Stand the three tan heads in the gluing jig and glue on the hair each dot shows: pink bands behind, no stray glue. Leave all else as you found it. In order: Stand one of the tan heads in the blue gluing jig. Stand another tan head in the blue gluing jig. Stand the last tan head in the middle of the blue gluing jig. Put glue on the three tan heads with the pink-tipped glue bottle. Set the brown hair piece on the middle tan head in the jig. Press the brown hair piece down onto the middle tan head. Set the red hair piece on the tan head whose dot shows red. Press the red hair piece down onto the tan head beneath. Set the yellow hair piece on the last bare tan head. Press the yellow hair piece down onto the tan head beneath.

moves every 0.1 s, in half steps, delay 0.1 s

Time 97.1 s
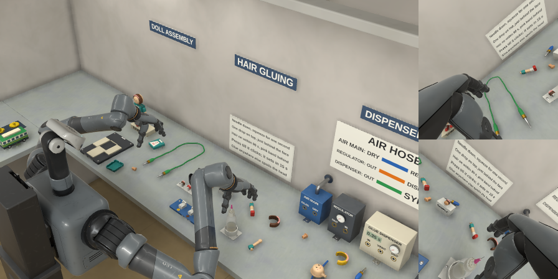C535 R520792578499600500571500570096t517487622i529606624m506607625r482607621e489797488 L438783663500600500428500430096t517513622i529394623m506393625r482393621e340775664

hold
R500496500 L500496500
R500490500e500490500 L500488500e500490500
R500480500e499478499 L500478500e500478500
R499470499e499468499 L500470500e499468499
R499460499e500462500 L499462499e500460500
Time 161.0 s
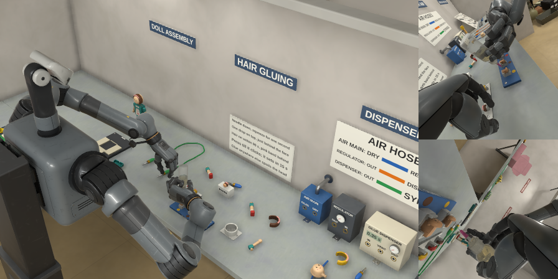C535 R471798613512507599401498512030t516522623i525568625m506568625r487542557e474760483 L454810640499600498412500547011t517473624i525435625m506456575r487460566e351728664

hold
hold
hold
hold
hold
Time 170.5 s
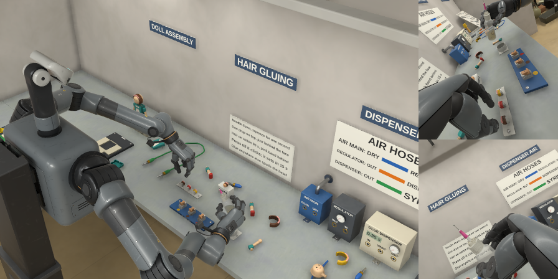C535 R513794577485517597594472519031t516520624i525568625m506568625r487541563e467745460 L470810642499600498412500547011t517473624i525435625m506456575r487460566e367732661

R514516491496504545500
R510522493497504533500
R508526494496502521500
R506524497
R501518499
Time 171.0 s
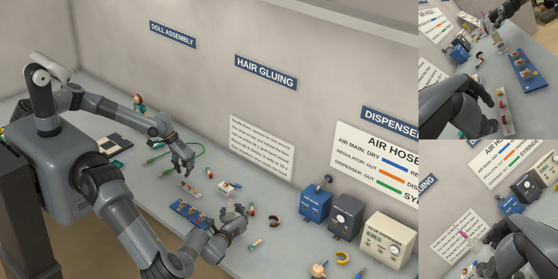C535 R516800575483515597598500518031t516520624i525568625m506568625r487541563e467744460 L470810642499600498412500547011t517473624i525435625m506456575r487460566e367732661

hold
hold
R499500501
hold
R500502500499500501500 L500504500
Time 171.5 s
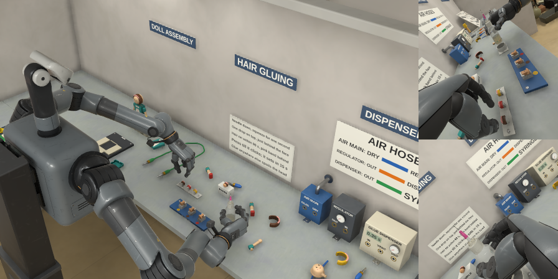C535 R516801575483515597598499517031t516520624i525568625m506568625r487541563e467745460 L470810642499600498412500547011t517473624i525435625m506456575r487460566e367732661

R503506497497500503500 L500524500500502500500
R503514497499500504500 L499546499500504500500e511516491
R504522498499500504500 L497546500
R503528500 L500534500
R501532499 L500522500
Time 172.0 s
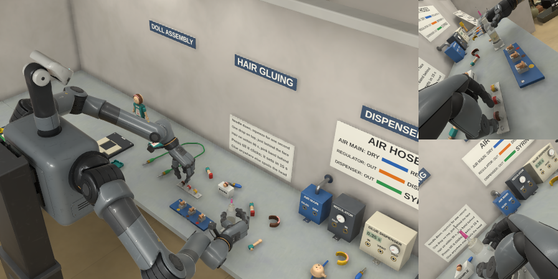C535 R516806575482516597598503518031t516520624i525568625m506569625r487541563e467747462 L470819642499600498413500549011t517473624i525435625m506456575r487460566e369736659

R499530499 L499516499
R499522499 L499514499
R500516500 L499512501
R500510500 L500508500i500498500
hold
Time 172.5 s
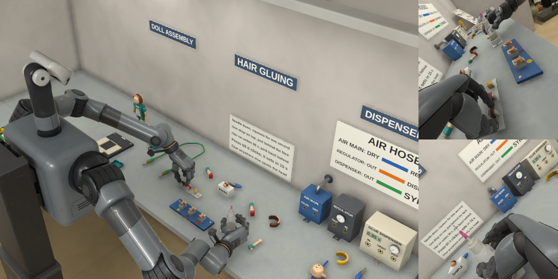C535 R516811575482516597598502518031t516520624i525568625m506569625r487541563e467750464 L470822642500600498412500548010t517473624i525437624m506456575r487460566e369738658

Li500497501
Li500496501
hold
Li500496501
Rt501503500i500498500m500499500 Lt500496500i500501501
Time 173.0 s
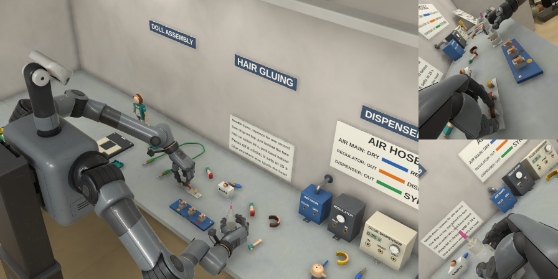C535 R516811575482516597598502518031t516520624i525568625m506569625r487541563e467750464 L470822642500600498412501548010t517472624i525436624m506456575r487460566e369738658

Rt500501500i500499500 Lt500495500i500503501
Rt500499500i500501500m500501500 Lt500495500i500504500
Rt500499500i500502500m500502500 Lt500495500i499506500
Rt500498500i500503500m500503500 Lt501497499i500504499
Rt500497500i500503500m500503500 Lt501494498i499507497m500500497r500500498
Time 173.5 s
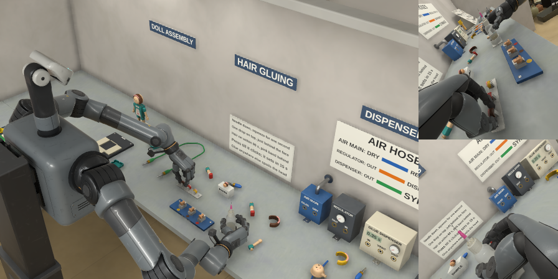C535 R516812575482516597598503517035t517519624i526570625m506571625r487541563e467750464 L470823642499600498413500548004t516469624i525440626m506456575r487460566e369738658

Rt500494500i501509500m500507500r500500501 Lt501493498r500500497
R500498503t500490500i501513500m500512500r500499502 L500500503t501491498i499508498m500500497
Rt500493500r500499503 Lm500500497r500500497
L499500501m500500497r500500497
Rr500500502
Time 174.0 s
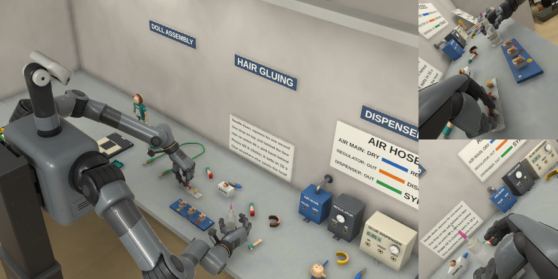C535 R516811575482516597598503517057t516510624i527583625m506583625r487540565e467750464 L470823642499600498413500549003t516468623i525440626m506456570r487460562e369738658

Lt502493498i499509497m500500497r500500497
hold
Rt500501500
Lm500499498r500499499
Lt502494499i499508498
Lt502496499i500506498m500500499r500499500
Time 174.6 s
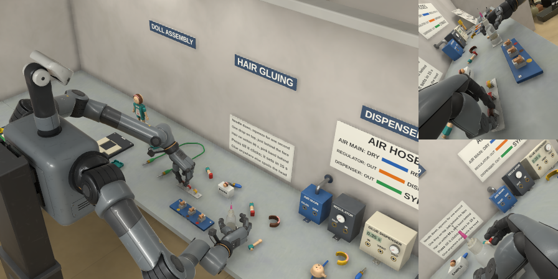C535 R516811575482516597598503517057t516510624i527584625m506584625r487540566e467750464 L470823642499600498413500548004t516468623i525440626m506455566r487459559e369738658

R501498490 L500498500m500501501r500500501
R506492462 L500490500m500501502r500500502
R511482430 L500480500m500500502
R508470411e509424464 L500472500
R496460411500502497500e506414464 L501468493
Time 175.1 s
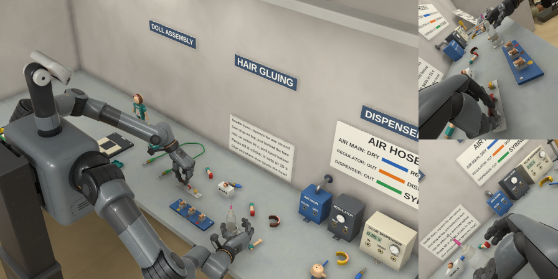C535 R518808562482517597598503517057t516510624i527584625m506584625r487540566e468739458 L470819642499600498412500548004t517469624i525440625m506456568r487459560e368736659

R476458430497508492500e491424463 L506460473
R455468460491512486500 L513458449
R438488499485516481500 L521466420500498500500
R431504529484520476500 L526480397500496500500
R430514541484522476500 L527490388
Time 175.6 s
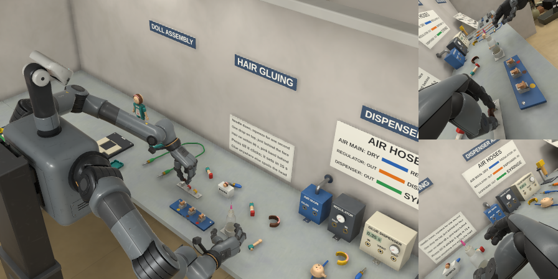C535 R506802555498528596599490505057t516510624i527584625m506584625r487540566e462730451 L474810626499600499412500547004t517469624i525440625m506456568r487459560e372734659

R432518543484522476500 L527494388500498500500
R430518544482520475500 L526500397500498500500e540526472
R430518544482520475500 L521510417500498500500e536526471
R430518544482520475500 L513522446500498500500e523526475
R435516543484518476500 L506530470e512524481
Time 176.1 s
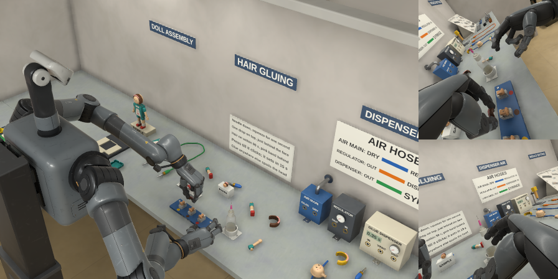C535 R489807566525539588594467488057t516510624i527584625m506584625r487540566e450750453 L480812601498600499411499546004t517469624i525440625m506456568r487459561e381741652

R444514538485516481500 L503526489e505518489
R458510529490512485500 L500520497e500510494
R478504515
R493502502499502499500
hold
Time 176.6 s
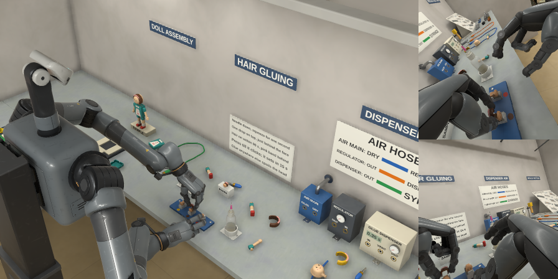C535 R480809572538543582588456482057t516510624i527584625m506584625r487540566e442761458 L480816600499600499411500545004t517469624i525440625m506456568r487459561e382744650

hold
L497500503500502494500
L496502504503504491500
L497504503503504491500
R500500500 L500506500
